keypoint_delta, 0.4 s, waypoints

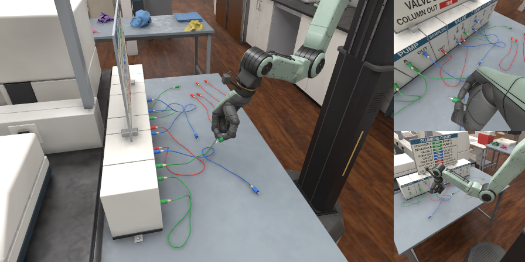R 90 528 682, -3 81 -58, -48 50 72, 0, tips 23 42 129, 25 67 131, 8 54 76, -13 51 68. Base. Camera 680, 0 58 81, 100 0 0

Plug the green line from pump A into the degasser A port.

R542512365439488497454491500t500509495i501492495m500501499r500501500 B500500500
